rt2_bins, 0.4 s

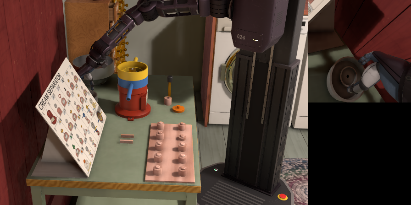R 471 -590 59, 0 0 -100, 81 -59 0, 70, tips 13 -2 104, 20 81 105, 5 81 105, -8 34 55, -18 33 50. Base. Camera 1696 697 892, -72 -53 -45, -60 80 2

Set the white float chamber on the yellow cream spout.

0 129 130 94 128 128 128 33 128 128 128 128 128 128 128 128 128 128 128 128 128 128 128 128 128 128
